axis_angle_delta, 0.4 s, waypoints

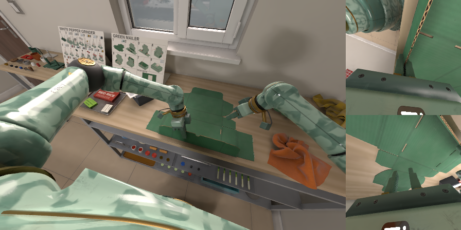R 542 -144 109, 18 36 -92, -66 73 15, 29. L 413 52 46, -26 -34 -90, 96 -2 -27, 3. Base. Head 17 52. Camera 123 23 563, 59 18 -78, 29 -96 0

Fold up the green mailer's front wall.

right position: 2.4 -2.6 0.3; rotation: 0.62 0.41 -0.67 21.2; gripper: 3.7
left position: 1.8 -0.2 -1.0; rotation: 0.00 1.00 0.01 26.7; gripper: 0.0
base: 0.0 0.0 0.0
head: -0.2 0.0
